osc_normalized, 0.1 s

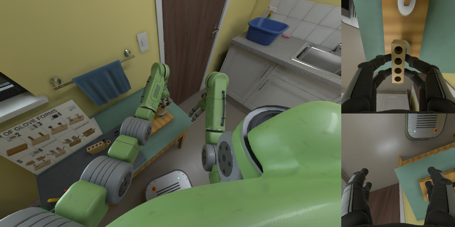R 381 -343 218, 0 0 -100, 0 100 0, 126, tips 18 -74 147, 18 74 147, -18 74 147, -18 -74 147. L 563 -149 194, 0 0 -100, 94 34 0, 21, tips 19 18 146, 18 -18 146, -18 -18 146, -18 19 146. Base. Camera 99 -27 803, 51 -19 -84, -36 -93 0

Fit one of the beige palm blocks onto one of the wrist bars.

[0.000, 0.000, 0.000, 0.000, 0.000, 0.000, -1.00, 0.000, 0.000, 0.000, 0.000, 0.000, 0.000, 0.000, 0.000, 0.000, 0.000, 0.000, 0.000, 0.000, 0.000, 0.000, 0.000, 0.000, 0.000, 0.91, 0.000, 0.000, 0.000, 0.000, 0.000, 0.000, 0.000, -0.006, 0.005, 0.000, 0.010, 0.007, 0.000, 0.000, 0.000]
